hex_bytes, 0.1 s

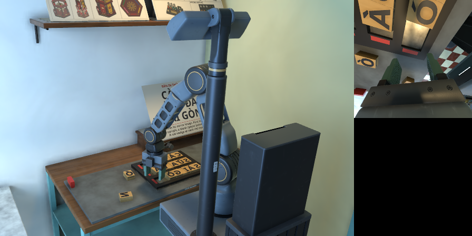R -70 717 1220, 0 100 1, 89 0 -46, 60. Base. Camera 790, 1 35 94, 100 -4 0

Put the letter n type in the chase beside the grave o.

6FA7598008027ED6375C8800800800
